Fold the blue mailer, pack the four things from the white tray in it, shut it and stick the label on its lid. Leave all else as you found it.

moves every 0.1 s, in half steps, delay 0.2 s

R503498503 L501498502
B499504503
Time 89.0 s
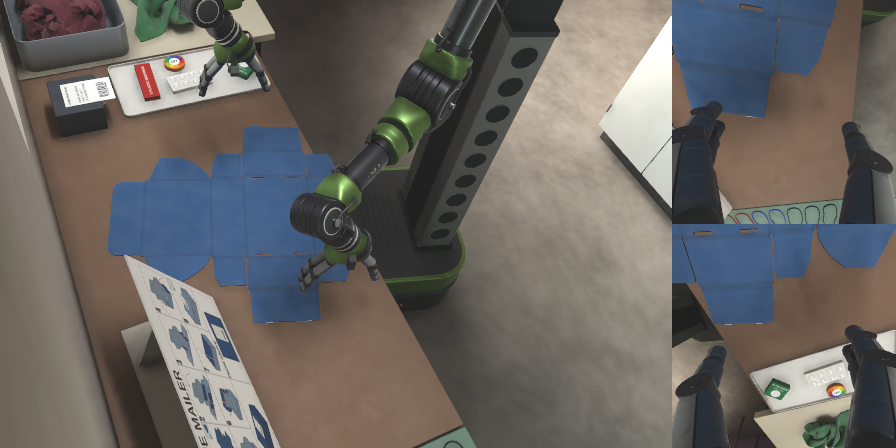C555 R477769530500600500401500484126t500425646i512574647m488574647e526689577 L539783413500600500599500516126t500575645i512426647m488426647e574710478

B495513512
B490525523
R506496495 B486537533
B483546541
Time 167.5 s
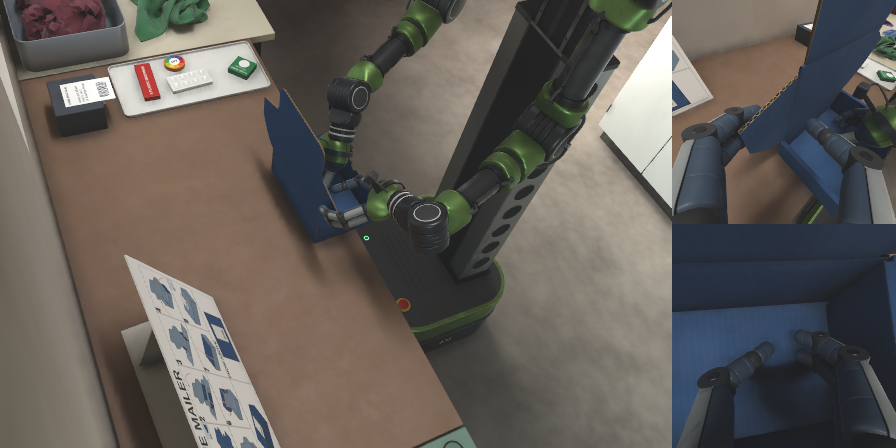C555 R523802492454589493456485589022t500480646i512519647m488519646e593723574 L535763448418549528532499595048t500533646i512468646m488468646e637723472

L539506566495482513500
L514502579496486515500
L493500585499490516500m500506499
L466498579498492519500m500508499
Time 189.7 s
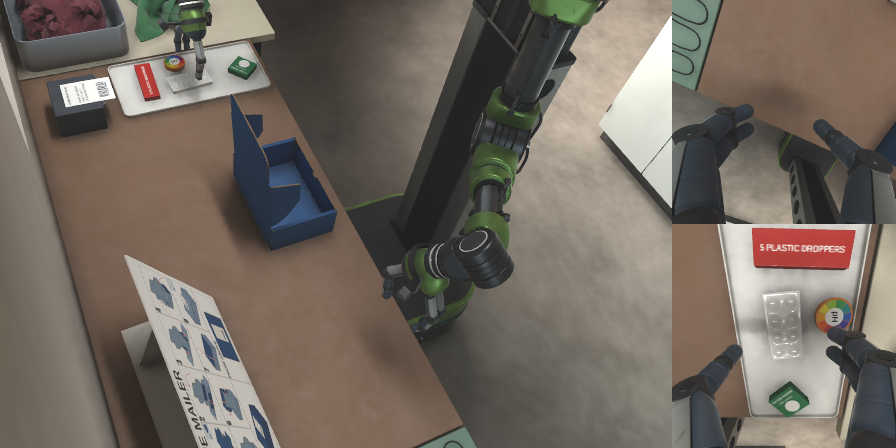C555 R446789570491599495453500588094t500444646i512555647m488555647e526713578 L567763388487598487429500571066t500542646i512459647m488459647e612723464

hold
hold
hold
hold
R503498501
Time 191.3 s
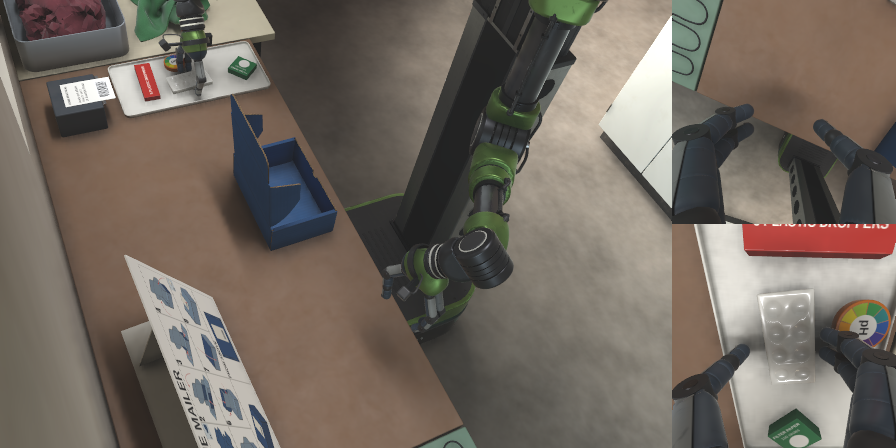C555 R446802568491599495453501588076t500453646i512546647m488546647e521711579 L567764388487598487429500571066t500542646i512459647m488459647e612723464

Rt500505500i500495500m500495500
Rt500505500i500495500m500495500
Rt500505500i500499500m500495500
Rt500505500i500501500m500495500
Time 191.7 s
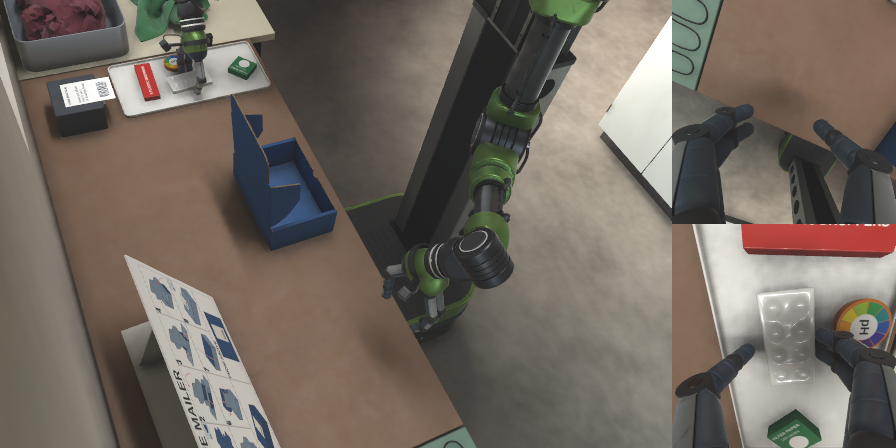C555 R447802569491599495453500588065t500459646i512541647m488542646e521710579 L567764388487598487429500571066t500542646i512459647m488459647e612723464

Rt500505500m500495500
Rt500505500m500500501
R502498499t500505500m500501500
R502494499t500505500m500501500
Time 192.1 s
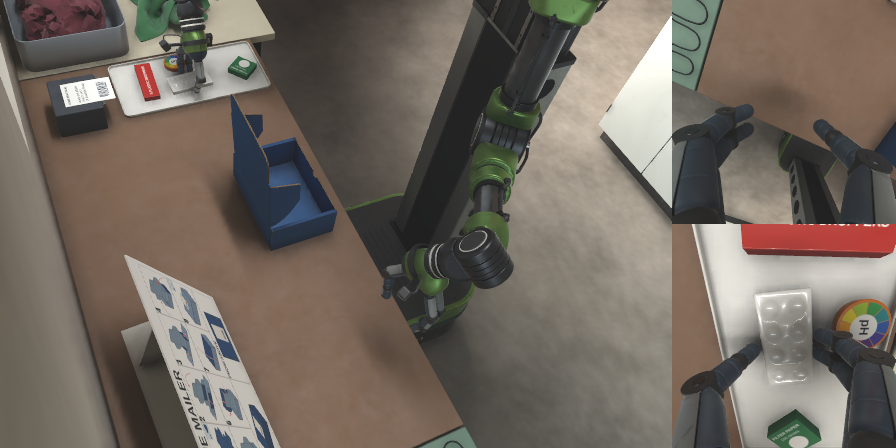C555 R447802569491599495453500588058t500465646i512541647m488539646e521710579 L567764388487598487429500571066t500542646i512459647m488459647e612723464

R502488499t500505500
R501472502t500503499i500497500m500497500
R503456501t500507498i500493499m500491499
R503434501t500512497i500488499m500487499
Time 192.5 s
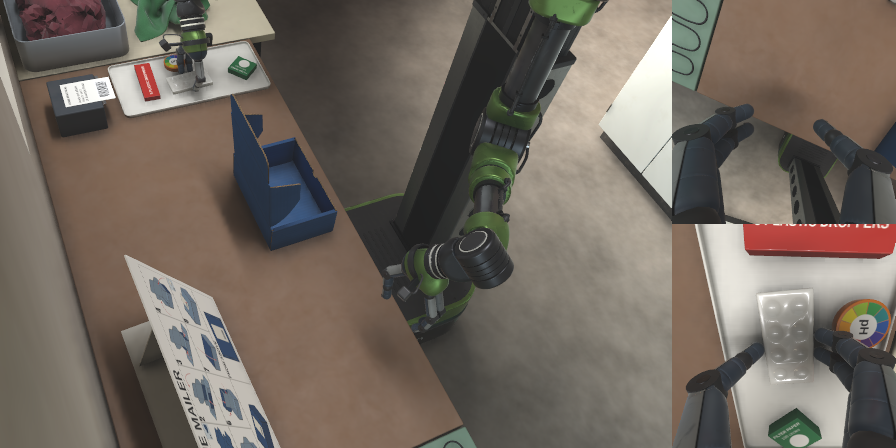C555 R447801568491599495453500588054t500470646i512541647m488541647e522711578 L567764388487598487429500571066t500542646i512459647m488459647e612723464

R503420501t500512497i500489499m500488499
R502412499t500499502i500498501m500499501
R503422501t500500503i500496501m500497501
R502448499i500496501m500496501
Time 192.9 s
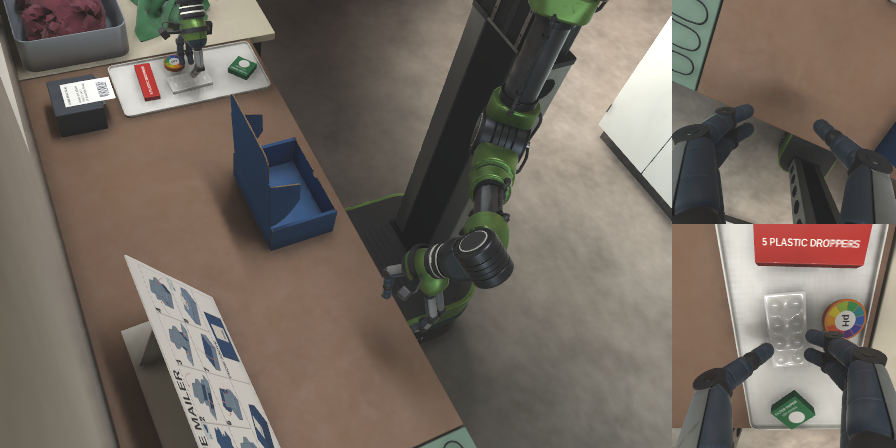C555 R447791568491599495453500588031t500482643i512530646m488528646e526713578 L567763388487598487429500571066t500542646i512459647m488459647e612723464

Rt500504500i500495500
Rt500506500i500495500m500495500
R501496502t500506500i500494500m500495500
Rt500505500m500495500
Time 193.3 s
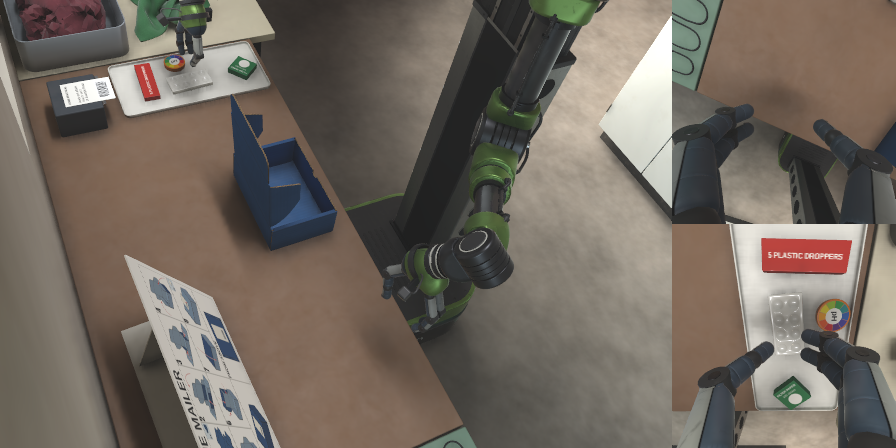C555 R447783568491599495453500588027t500482645i512526647m488524647e528714578 L567764388487598487429500571066t500542646i512459647m488459647e612723464

Rt500505500i500494500m500495500
Rt500505500i500494500m500495500
R502500499t500505500i500494500m500495500
Rt500505500i500494500m500495500
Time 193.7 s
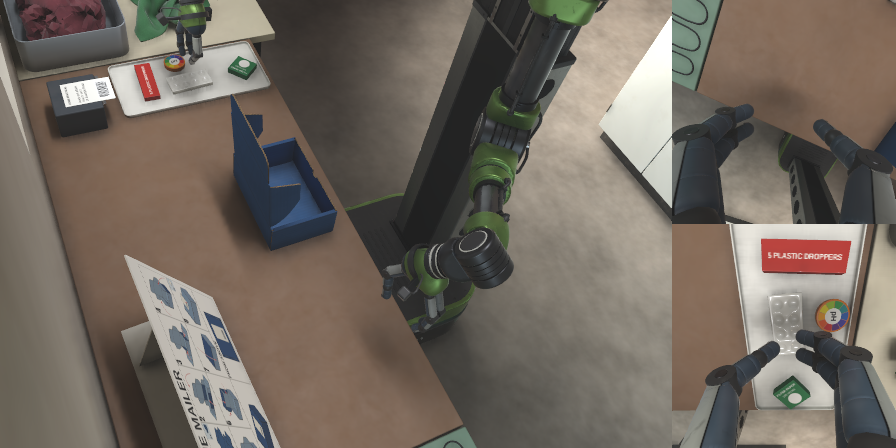C555 R446783568491599495453500588015t500488646i512520647m488519647e528714578 L567764388487598487429500571066t500542646i512459647m488459647e612723464

Rt500505500i500494500m500495500
Ri500494500m500494500
R503498501t500499500m500496500
R503506503t500486500i500506500m500506500
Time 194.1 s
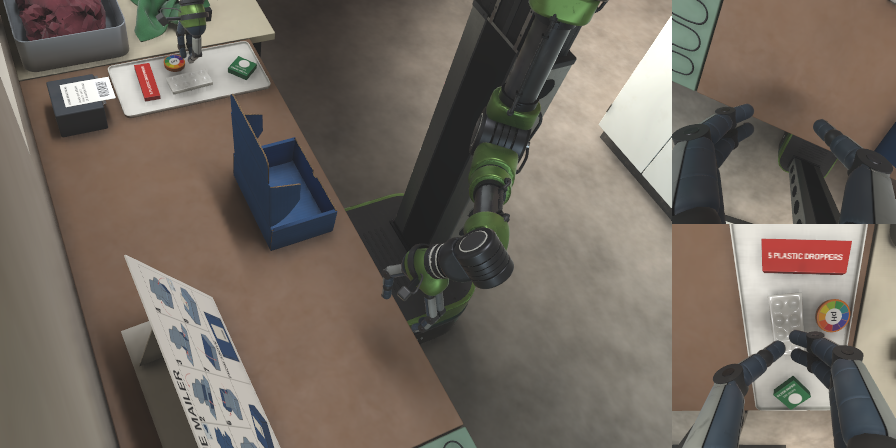C555 R446783568491599495453500588003t500494646i512513647m488514647e528714578 L567764388487598487429500571066t500542646i512459647m488459647e612723464

R506518504t500479500i500516500m500516500
R508530507t500475500i500522500m500522500
R509538509t500472500i500527500m500525500
R507538510501502502500t500471500i500528500m500528500
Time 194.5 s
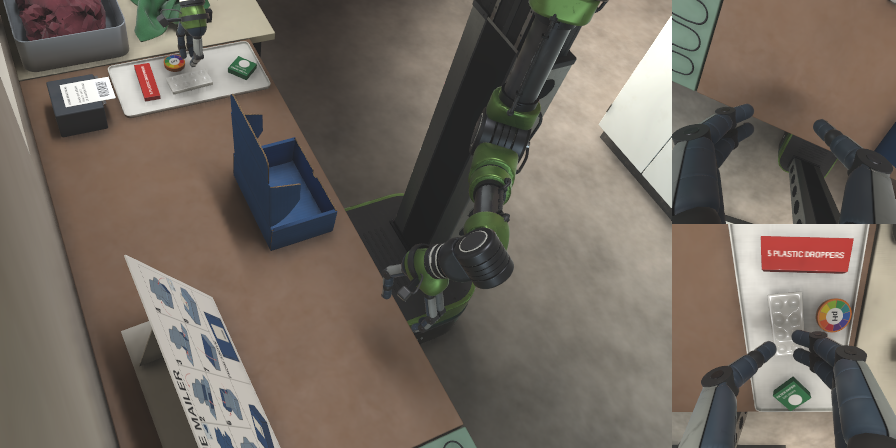C555 R447784569491599495453500588025t500479646i512520647m488521647e528714578 L567764388487598487429500571066t500542646i512459647m488459647e612723464

R506534508t500478499i500523499m500523499
R504522505t500487499
Ri500506499
R503504501m500502500
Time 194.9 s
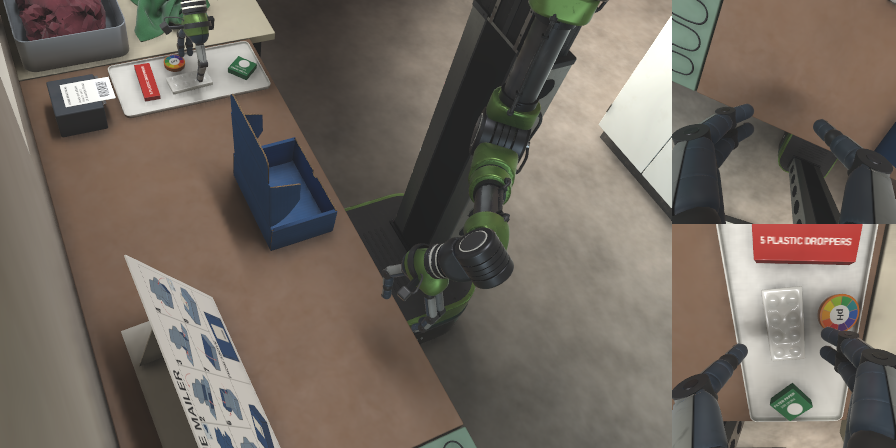C555 R448791570491599495453500588089t500447646i512552647m488552647e528714578 L567764388487598487429500571066t500542646i512459647m488459647e612723464

R503500501
hold
hold
hold
R503522501t500505500i500495500m500495500
